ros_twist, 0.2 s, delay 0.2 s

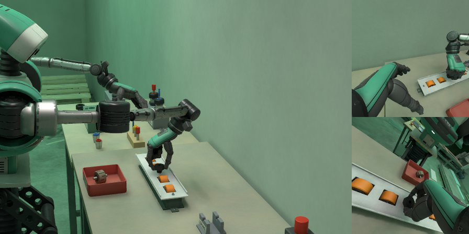R 502 -25 74, 0 0 -100, -99 15 0, 16, tips 15 25 124, 16 68 125, 7 44 67, -10 40 59, -21 40 54. L 458 256 192, 0 -64 -77, -100 2 -2, 96, tips 15 12 123, 21 -105 124, 4 -106 126, -13 -107 122, -27 -101 104. Base. Camera 89 -1733 796, 25 92 -30, 96 -26 1

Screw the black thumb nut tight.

right_twist: {linear: {x: 0.002, y: 0.000, z: -0.002}, angular: {x: 0.02, y: 0.00, z: -2.07}}
right_gripper: {position: 0.000}
right_thumb: {thumb_x: 0.000, thumb_y: 0.000, thumb_z: 0.000}
right_index: {index_x: 0.000, index_y: 0.000, index_z: 0.000}
right_middle: {middle_x: 0.000, middle_y: 0.000, middle_z: 0.000}
right_ring: {ring_x: 0.000, ring_y: 0.000, ring_z: 0.000}
right_little: {little_x: 0.000, little_y: 0.000, little_z: 0.000}
left_twist: {linear: {x: 0.000, y: 0.000, z: 0.000}, angular: {x: 0.00, y: 0.00, z: 0.00}}
left_gripper: {position: 0.096}
left_thumb: {thumb_x: 0.000, thumb_y: 0.000, thumb_z: 0.000}
left_index: {index_x: 0.000, index_y: 0.000, index_z: 0.000}
left_middle: {middle_x: 0.000, middle_y: 0.000, middle_z: 0.000}
left_ring: {ring_x: 0.000, ring_y: 0.000, ring_z: 0.000}
left_little: {little_x: 0.000, little_y: 0.000, little_z: 0.000}
cmd_vel: {linear: {x: 0.000, y: 0.000}, angular: {z: 0.00}}
